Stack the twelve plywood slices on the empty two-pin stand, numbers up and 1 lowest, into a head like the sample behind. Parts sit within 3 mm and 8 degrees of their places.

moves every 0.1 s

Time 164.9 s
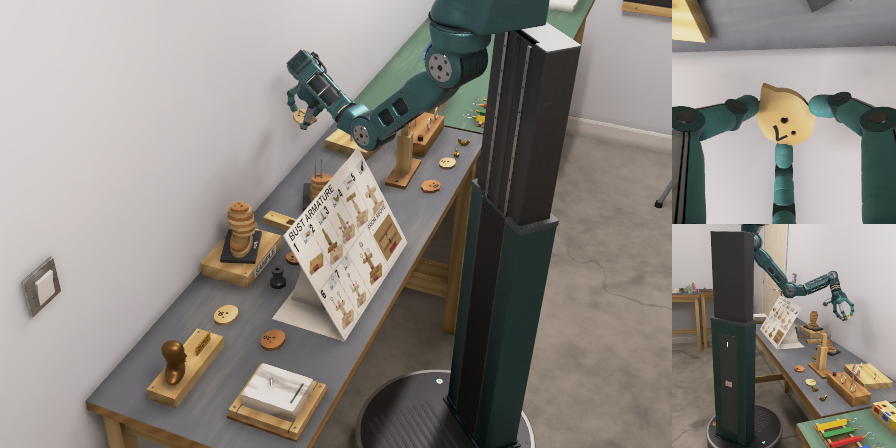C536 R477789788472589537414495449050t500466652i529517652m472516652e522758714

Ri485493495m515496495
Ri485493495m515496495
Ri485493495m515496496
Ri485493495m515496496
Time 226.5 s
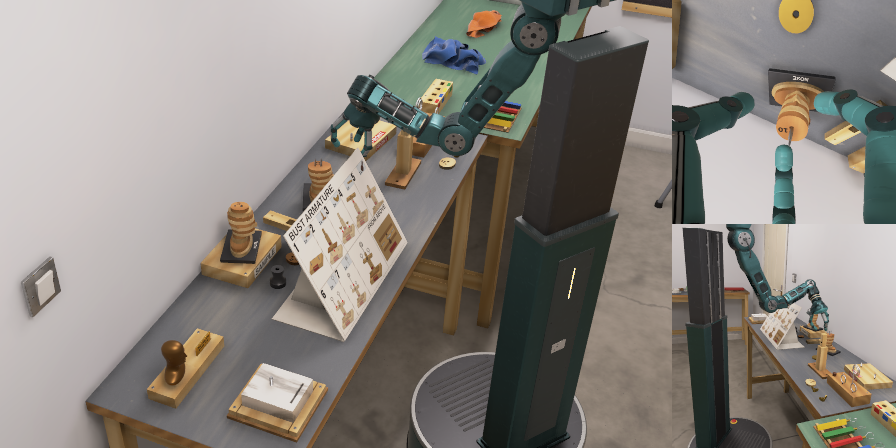C536 R512805773473595518450502413061t500461652i534520652m467519652e579772729

R540523504498530516500
R540524503497530515500
R540523504496530515500
R538522504495530515500
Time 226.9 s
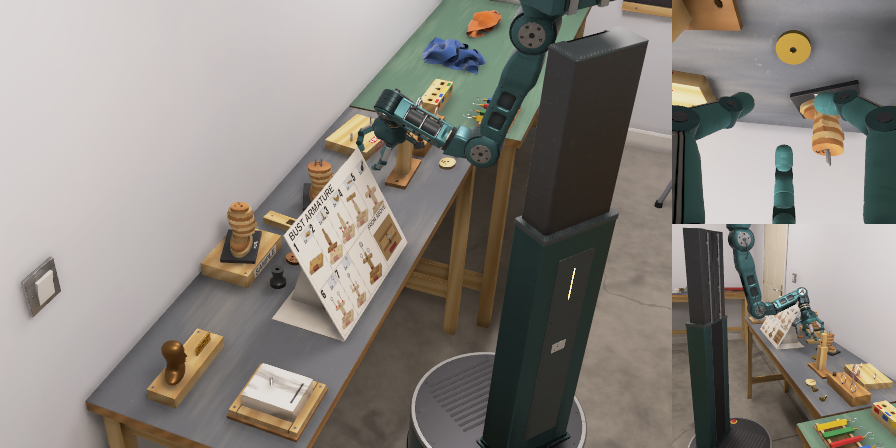C536 R528814774462588528420484442061t500461652i534520652m466519652e596778726

R537521504494530515500
R535519504493529515500
R534517504492529514500
R532514505491530514500
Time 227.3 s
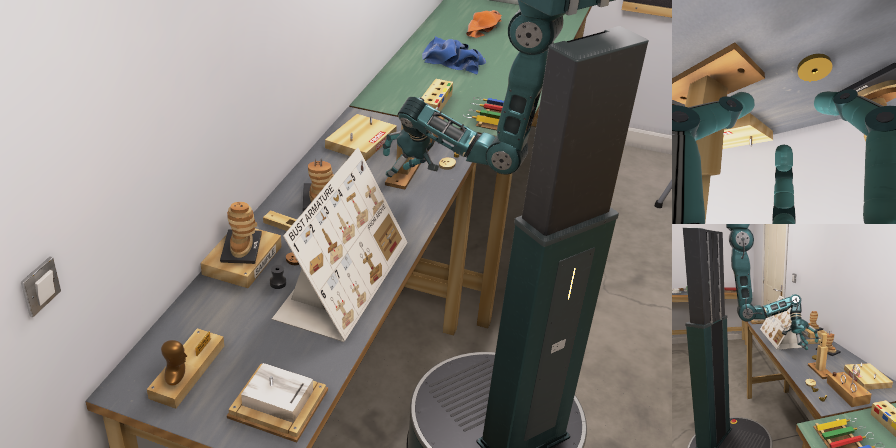C536 R543822776457583537409462481061t500461652i534520652m466519652e609779722

R530512506490530514500
R529511507490529513500
R527509508489529513500
R525508510489529513500
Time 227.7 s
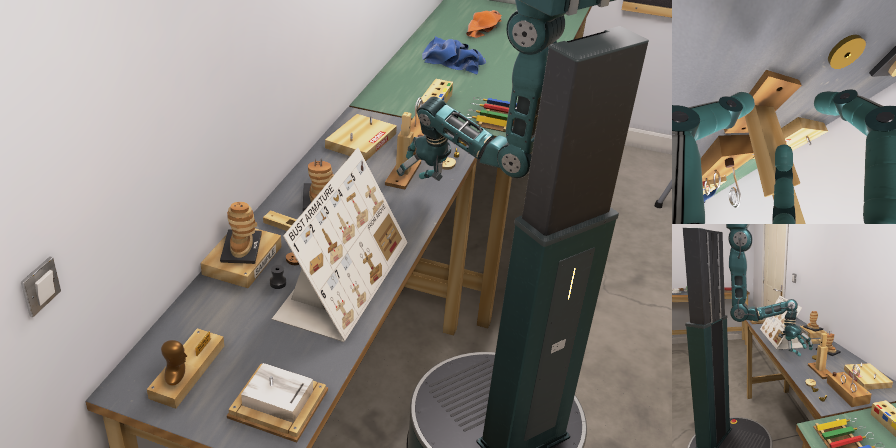C536 R555826779458580543420445525061t500461652i534520652m466519652e615780718

R524507512489529512500
R523506514489529512500
R521505515489529512500
R519504516489530512500
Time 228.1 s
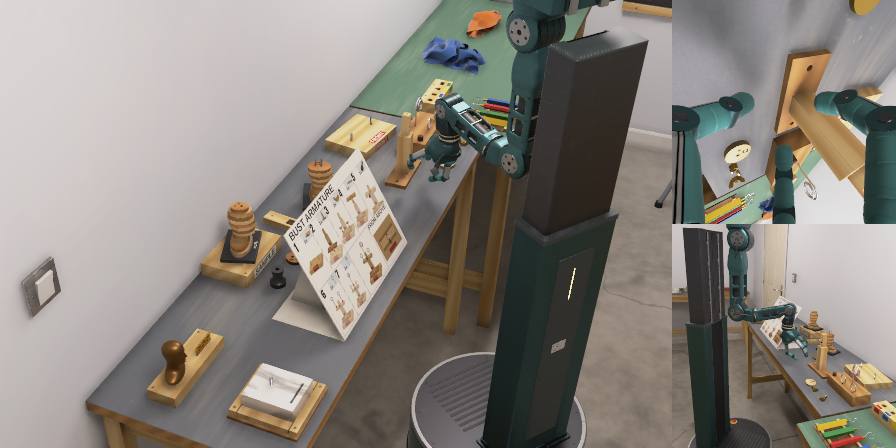C536 R565829785463580546449441562061t500461652i534520652m466519652e616780716

R518504518488530512500
R517504520488529512500
R517504522488529511500
R515504523488529510500
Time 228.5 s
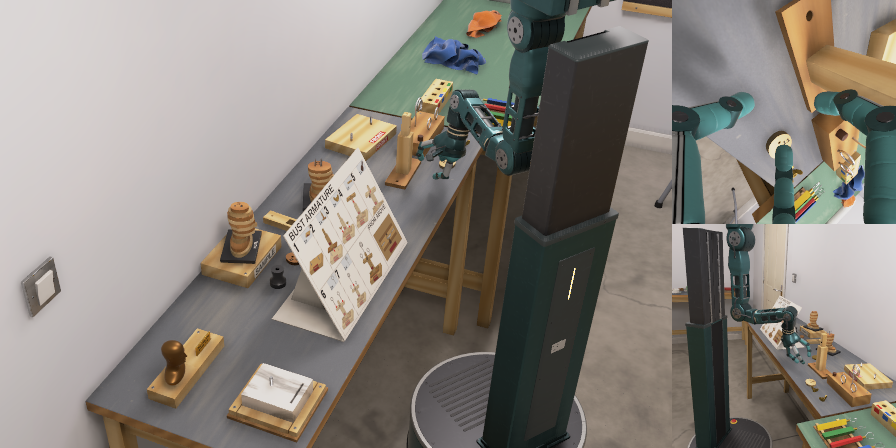C536 R572831793469583547491448585061t500461652i534520652m466519652e613780720

R514504524487530509500
R513504525486529508500
R513503526485529507500
R512502527483529505500
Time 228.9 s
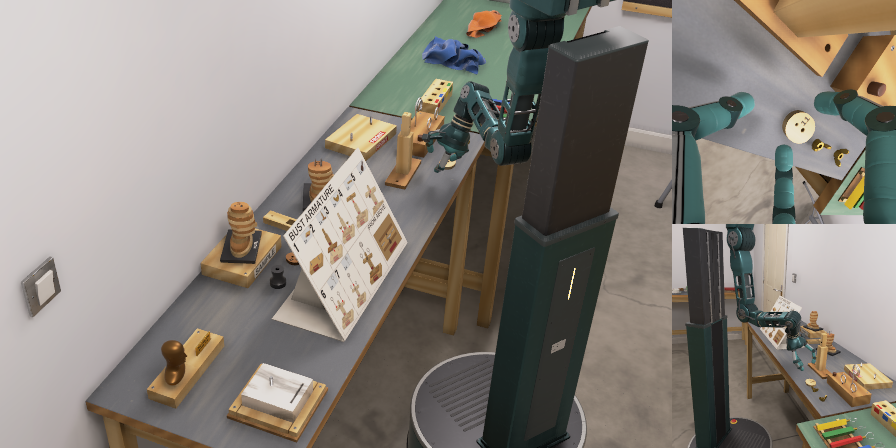C536 R578833803477588541533468589061t500461652i534520652m466519652e611779731

R511502527481528503500
R510501527480527499500
R509500526479525497500
R507500523480522495500
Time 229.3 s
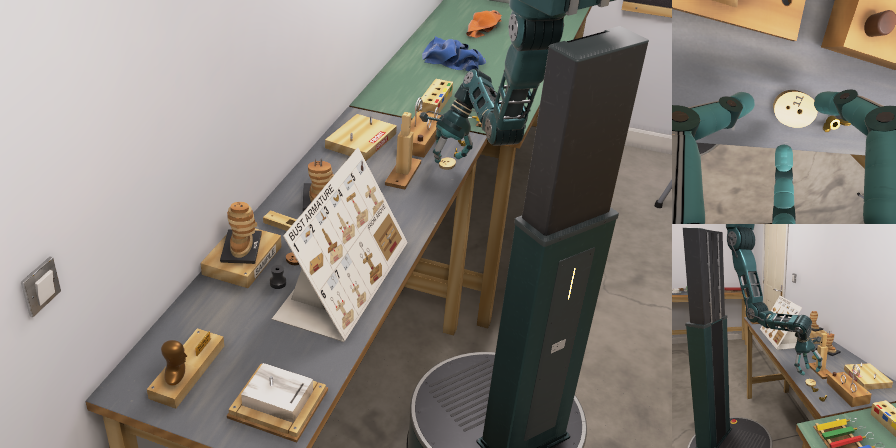C536 R582833813490597521566491575061t500461652i534520652m466519652e609774749

R506501519482518494500
R504502513486513494500
R502502508491508496500
R501501503496504498500
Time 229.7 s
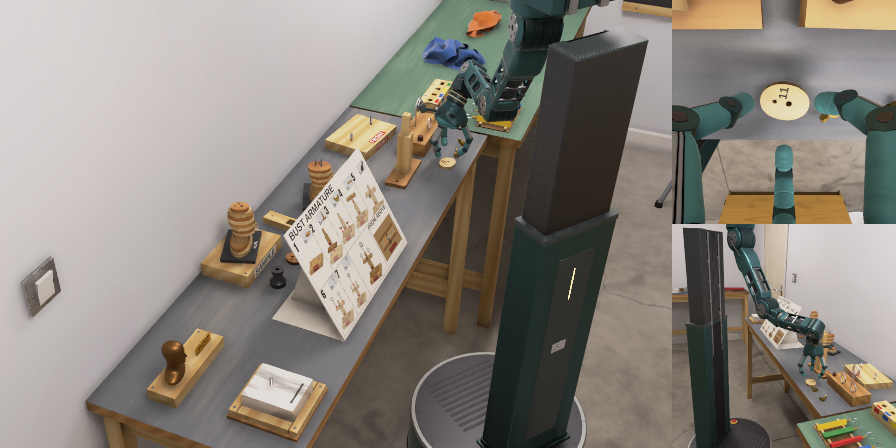C536 R584834819499600501579500561061t500461652i534520652m466519652e608767764

hold
hold
hold
R500509500
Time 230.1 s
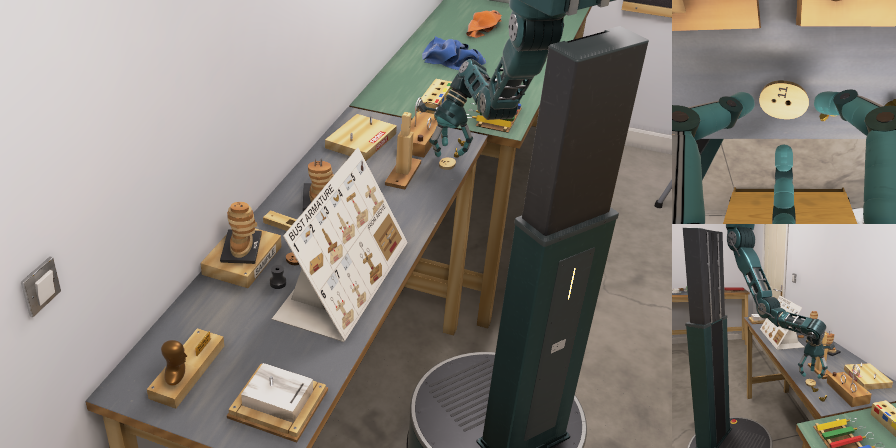C536 R585834819500600500580500560061t500461652i534520652m466519652e607766765

R499517499
R499522499
R500522499t500503500i498499500m502499500
R501518500t500502500
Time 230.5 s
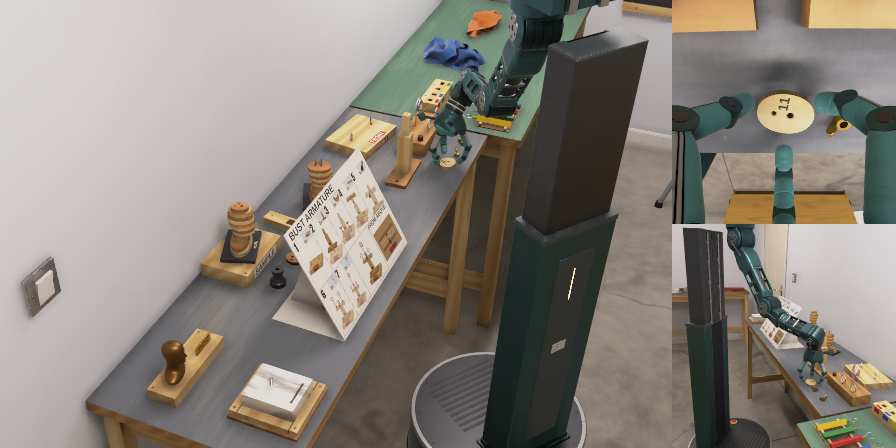C536 R584842819500600500580500560060t500462652i534519652m467519652e607765767

R500512500500500500500t500506499i493496499m507496499
R500506500t500501500i500500501m500500501
Rt500504499i495497499m505497499
R500501500t500499501i501501501m498501501
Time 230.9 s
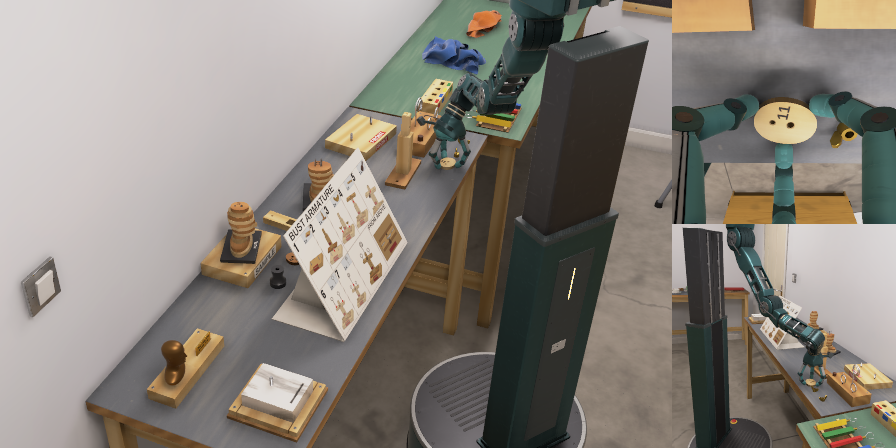C536 R585845819500600500580500560052t500466652i530517652m471517652e607764768

Rt500504501i497498501m503498501
Rt500501500i498499500m502499500
R500502500t500505498i493496498m507496498
Rt500509496i488493495m513493495
R500499500t500510497i487493495m513492495
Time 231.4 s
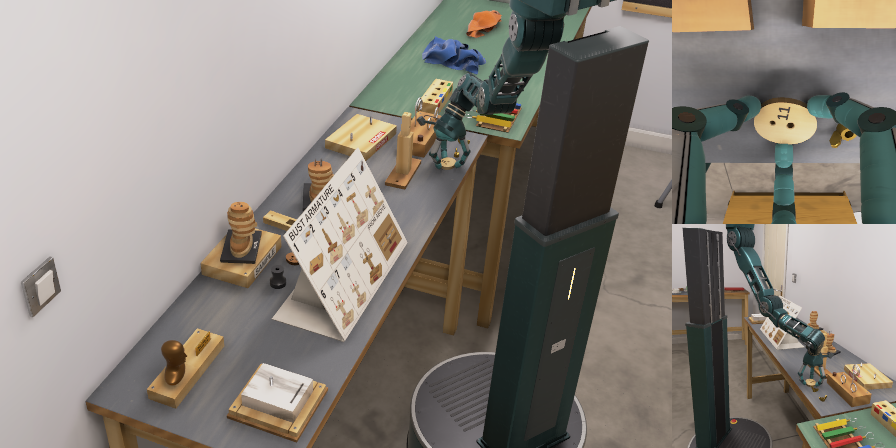C536 R585845819500600500580500560048t500468652i528516652m472516652e607764769

R499493500
R499487500t500508498
R500482499
R501483499
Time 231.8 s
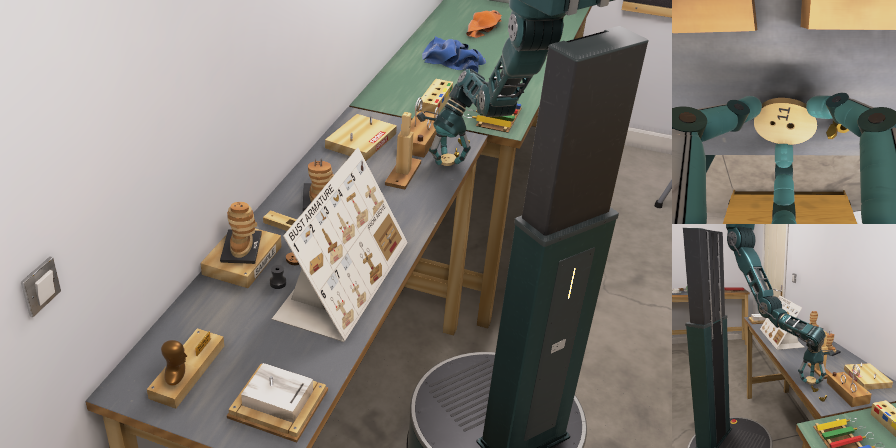C536 R584841819500600500580500560047t500468652i528516651m472516652e607765766

R501486500
R500492500
hold
hold
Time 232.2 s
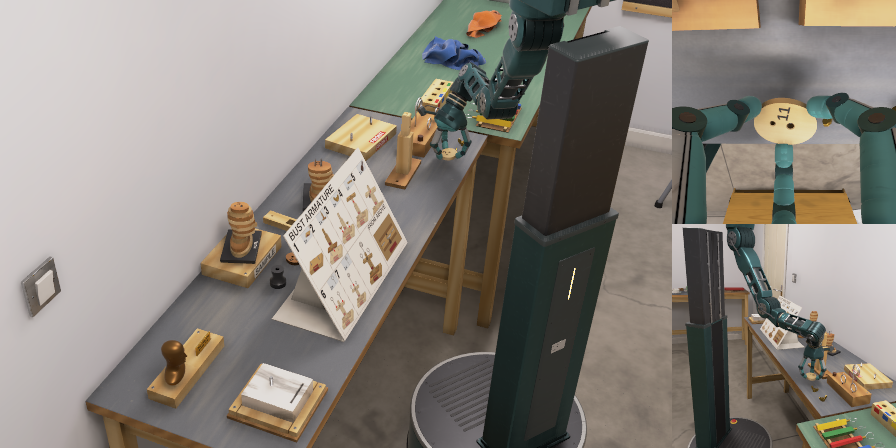C536 R585837819500600500580500560047t500468652i528516651m472516652e607766765

R500500500
hold
R500495501501499500500
R499488504503498500500
R499484509508493501500
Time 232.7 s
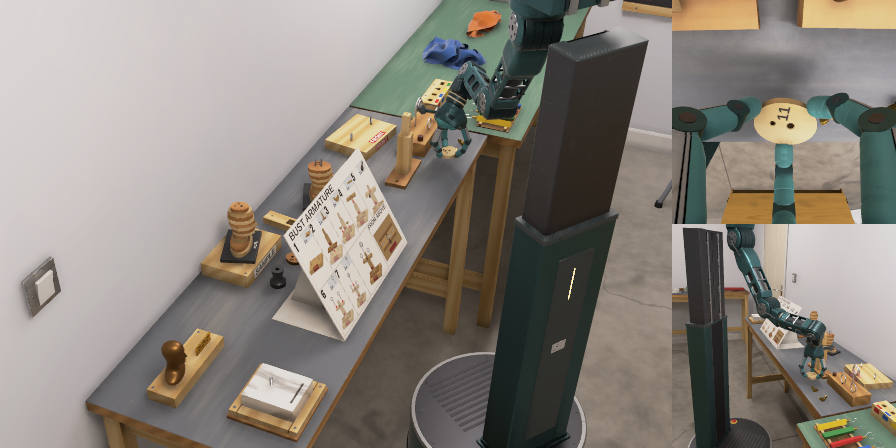C536 R584835820500600502579499561047t500468652i528516651m472516652e607766765

R501485516514487502500
R503490520518481501500
R505495521519477499500
R507498519519474497500
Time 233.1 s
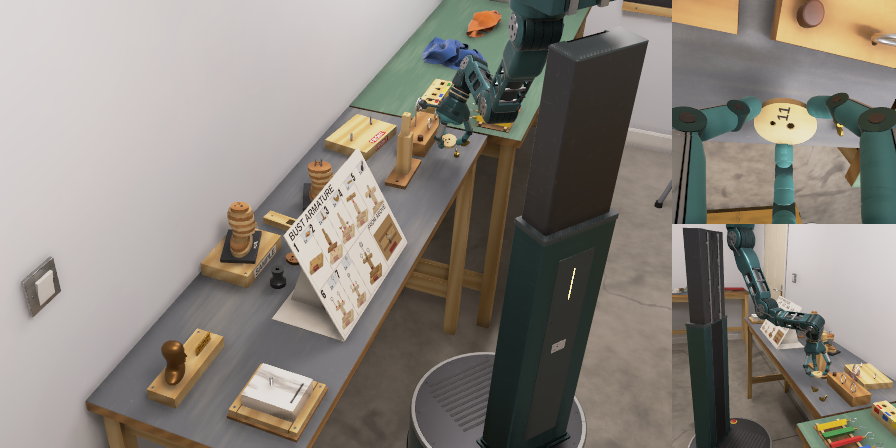C536 R585830828495597524562484577047t500468652i528516651m472516652e608768762

R508498518517472495500
R508498516514472492500
R508497514512472490500
R508497512511471488500
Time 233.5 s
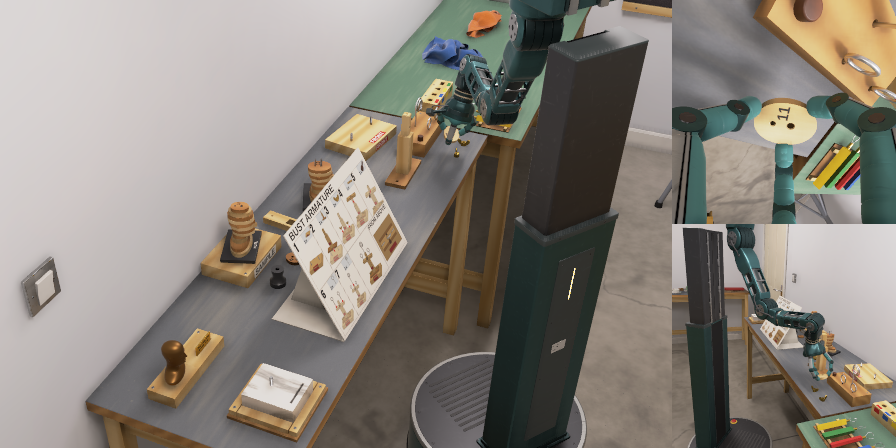C536 R589829835491591541526462589047t500468652i528516651m472516652e608768761

R507497510509471487500
R506496508507471486500
R506494506506472485500
R505492504506472485500
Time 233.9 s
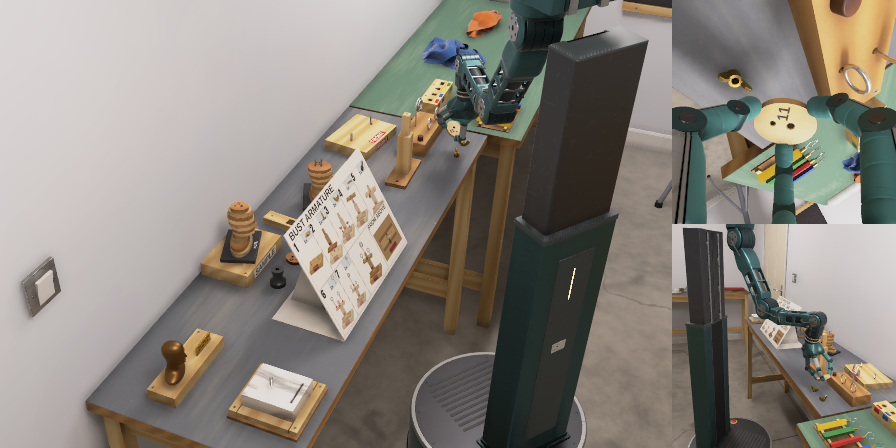C536 R592827839490587548481451585047t500468652i528516651m472516652e606768761

R504491502505472484500
R504488500504472484500
R503486498503472484500
R503483495502472484500
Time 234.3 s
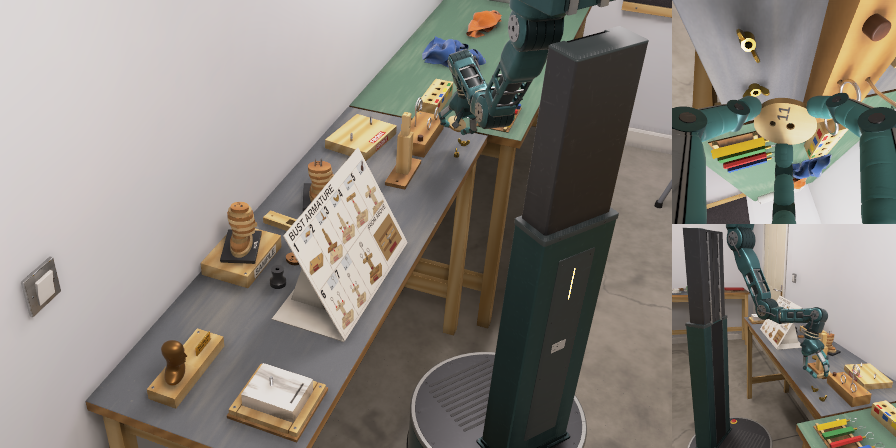C536 R593823839490587549439456566047t500468652i528516651m472516652e604770758

R502479493502472483500
R501476491501472483500
R500472489500472484500
R500470488499473485500
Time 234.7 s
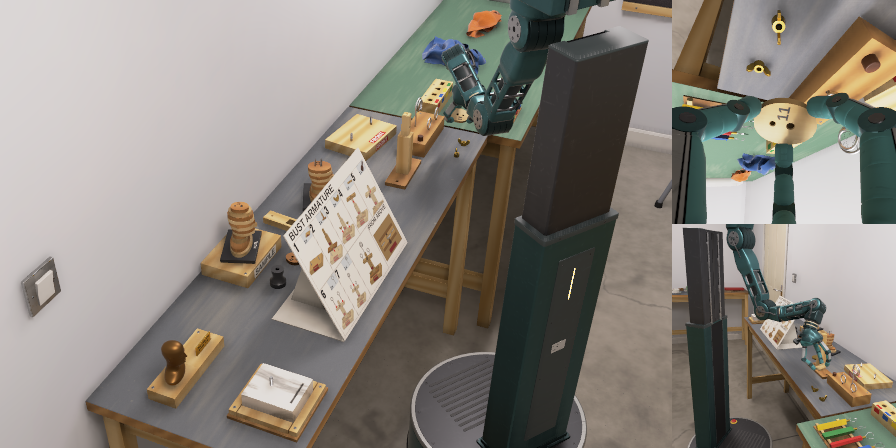C536 R594813835491588546410473534047t500468652i528516651m472516652e603772753

R499470487498476487500
R499476489498481489500
R499483492498487492500
R500490495499492496500
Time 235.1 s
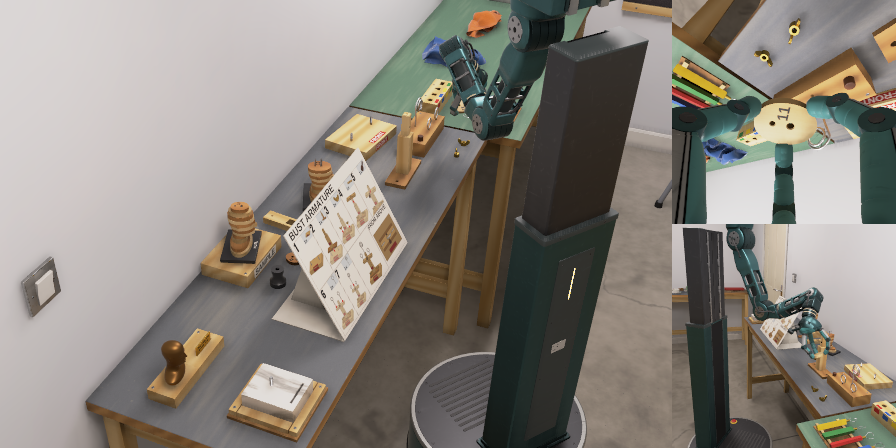C536 R594803831493591542401489508047t500468652i528516651m472516652e602773751

R500495498i488494496
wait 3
Ri488494496
Ri488495496
R499500501i488495496
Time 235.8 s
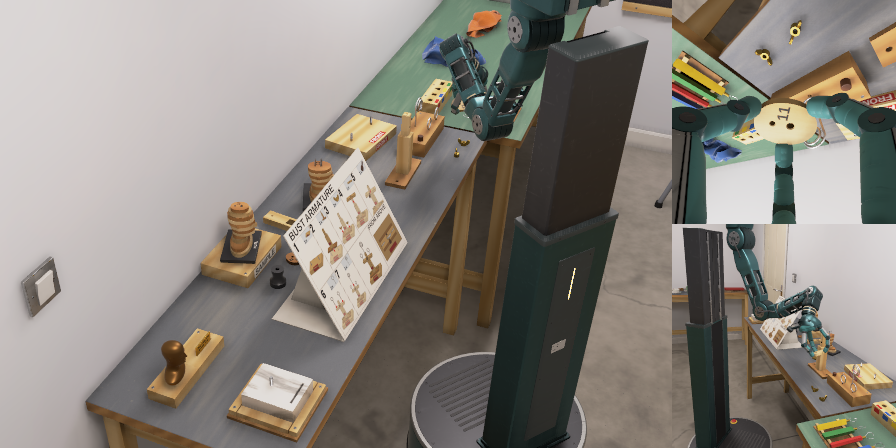C536 R594801830493591541401490505047t500468652i528516651m472516652e602773750

Ri488495496
Ri488495496
Ri488495496
Ri488495496
Ri488495496 B501500499
Ri488495496 B509500491
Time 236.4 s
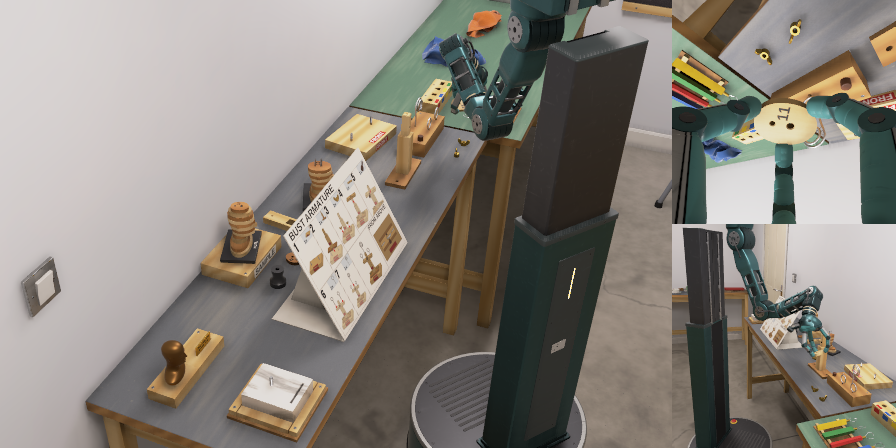C536 R594801831493591542401490505047t500468652i528516651m472516652e602773751

Ri488495496 B523500477
Ri488495496 B540499466
Ri488495496 B551499461
R498504507i488495496 B556499454
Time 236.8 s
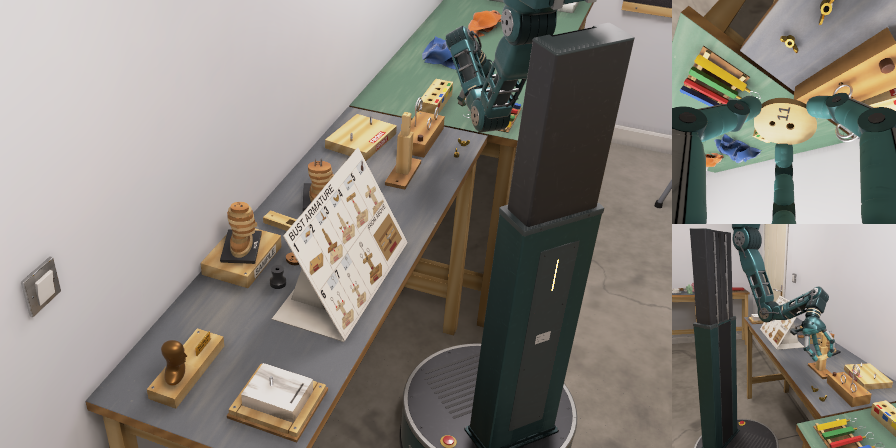C536 R602801844497590543402489516047t500468652i528516651m472516652e601773765

Ri488495496 B555499452
Ri488495496 B548499457
Ri488495496 B534500469
Ri488495496 B517501486
